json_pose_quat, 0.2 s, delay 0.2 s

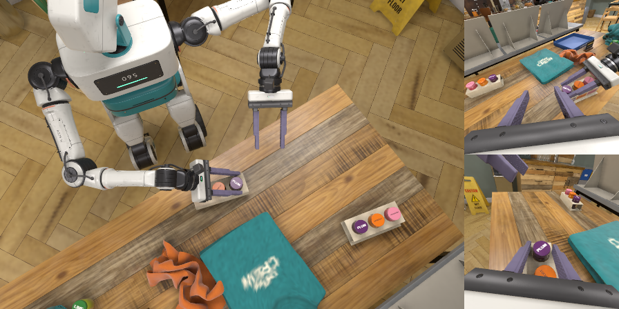R 539 205 67, 22 79 -57, 96 -27 0, 56. L 490 333 199, 77 -28 -57, -33 -94 0, 67. Base. Camera 791 96 1220, -29 11 -95, 36 93 0
{"right": {"position": [0.539, 0.205, 0.067], "rotation": [0.279, -0.707, -0.536, -0.368], "gripper": 0.056}, "left": {"position": [0.490, 0.333, 0.199], "rotation": [0.080, 0.874, -0.149, 0.455], "gripper": 0.067}, "base": [0.000, 0.000, 0.000]}

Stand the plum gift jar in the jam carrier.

{"right": {"position": [0.536, 0.190, 0.092], "rotation": [0.280, -0.707, -0.535, -0.368]}}
